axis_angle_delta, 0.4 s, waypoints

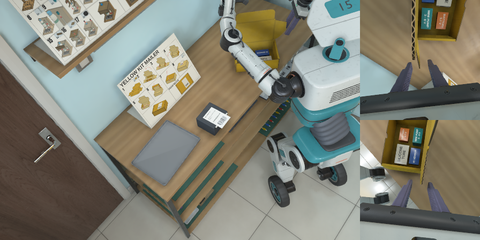R 510 -53 138, 9 34 -93, 95 -31 -2, 45. L 605 273 175, 1 18 -98, -99 12 1, 46. Base. Camera -659 738 1400, 56 -4 -83, -31 -94 -15

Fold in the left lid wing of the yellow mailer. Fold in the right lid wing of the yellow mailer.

right position: 0.6 1.8 0.1; rotation: 0.40 -0.87 -0.28 0.2
left position: -0.2 -1.9 0.0; rotation: -0.60 0.07 0.80 0.1
base: 0.0 0.0 0.0
